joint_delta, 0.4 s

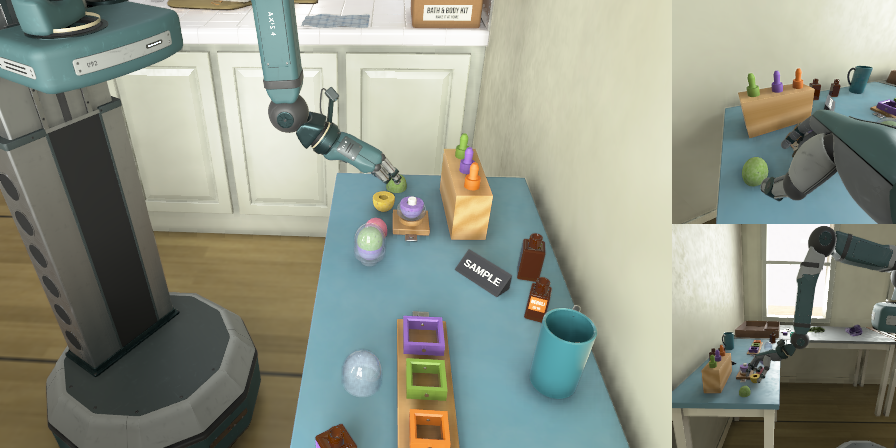R joints -30 68 109 -49 55, 536 313 55, 13 64 -76, 98 -20 -1, 34, tips 15 13 124, 15 81 125, 7 44 74. Torso joints 737. Camera 1026 -543 617, -48 67 -57, 82 57 -2

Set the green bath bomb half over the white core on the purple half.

R472556419520502499t500501500i500500500m500500500
